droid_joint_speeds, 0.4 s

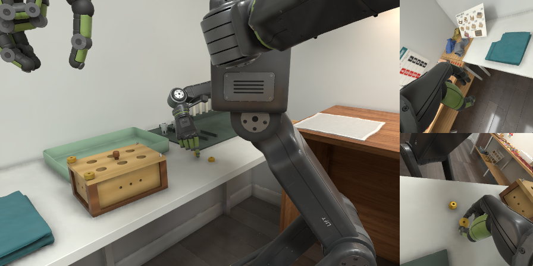R joints 12 57 -40 116 89 -82 -70, 223 -215 784, -19 -8 -98, -37 93 0, 10, tips 15 29 124, 15 63 125, 7 45 63, -10 43 56, -22 42 50. L joints 73 138 -45 128 110 -72 19, 207 481 1176, 1 0 -100, -94 -33 -1, 34, tips 15 -22 124, 23 -71 125, 7 -71 125, -10 -41 66, -21 -39 60. Torso joints 435. Base. Camera -26 768 1192, 22 -92 -31, -97 -22 -3

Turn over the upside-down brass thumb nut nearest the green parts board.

[0.35, -0.35, -0.23, -0.50, 0.12, -0.56, 0.29, 1.00, 0.000, 0.000, 0.000, 0.000, 0.000, 0.000, 0.000, 0.000, 0.000, 0.000, 0.000, 0.000, 0.000, 0.000, 0.000, 0.00, 0.00, 0.00, 0.00, 0.00, 0.00, 0.00, 0.65, 0.000, 0.000, 0.000, 0.000, 0.000, 0.000, 0.000, 0.000, 0.000, 0.000, 0.000, 0.000, 0.000, 0.000, 0.000, 0.000, 0.000, 0.000, 0.000]
